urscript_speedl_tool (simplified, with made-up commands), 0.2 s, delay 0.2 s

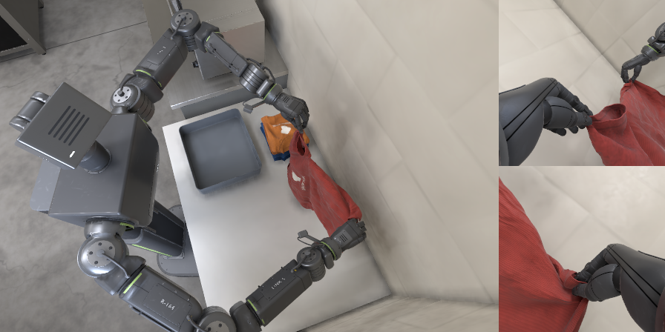R 277 850 172, 58 71 40, 58 -71 41, 0, tips 11 34 105, 18 41 105, 1 41 106, -10 38 102, -23 40 92. L 118 730 436, 45 83 -32, -67 55 50, 0, tips 14 -38 105, 19 -45 106, 2 -39 106, -10 -38 102, -23 -40 91. Base. Camera 1208, -5 92 40, 100 5 0

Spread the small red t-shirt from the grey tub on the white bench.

right: speedl(in_tool([0.006, -0.100, -0.009, 0.08, -0.01, 0.02]), a=5)
right: rq_move(255)
right: set_thumb([0.000, 0.000, 0.000])
right: set_index([0.000, 0.000, 0.000])
right: set_middle([0.000, 0.000, 0.000])
right: set_ring([0.000, 0.000, 0.000])
right: set_little([0.000, 0.000, 0.000])
left: speedl(in_tool([0.071, 0.053, 0.039, -0.03, 0.07, 0.12]), a=5)
left: rq_move(255)
left: set_thumb([0.000, 0.000, 0.000])
left: set_index([0.000, 0.000, 0.000])
left: set_middle([0.000, 0.000, 0.000])
left: set_ring([0.000, 0.000, 0.000])
left: set_little([0.000, 0.000, 0.000])
set_base([0.000, 0.000, 0.00])
